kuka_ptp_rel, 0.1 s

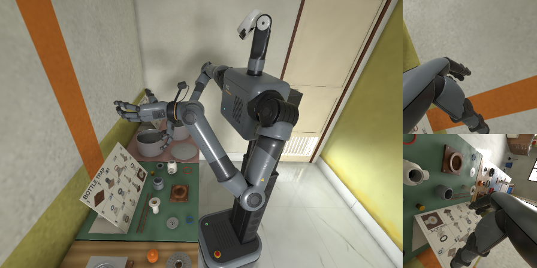R joints -14 88 -39 123 23 1 -52, 439 -303 262, 81 -5 -58, -16 94 -30, 96, tips 17 -13 122, 29 106 123, 6 107 125, -13 40 67. L joints 18 22 -8 136 -162 57 -60, 535 15 678, 51 -85 14, -85 -48 22, 96, tips 17 13 122, 29 -106 123, 6 -107 125, -18 -107 121. Torso joints 878. Base. Camera 501 664 930, -28 -79 -54, -95 30 4

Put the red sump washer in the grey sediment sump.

R: PTP_REL {A1 0.72, A2 -0.95, A3 -0.57, A4 0.55, A5 10.86, A6 -3.27, A7 -5.02}
L: PTP_REL {A1 -0.14, A2 0.05, A3 0.03, A4 0.06, A5 0.04, A6 -0.10, A7 -0.01}
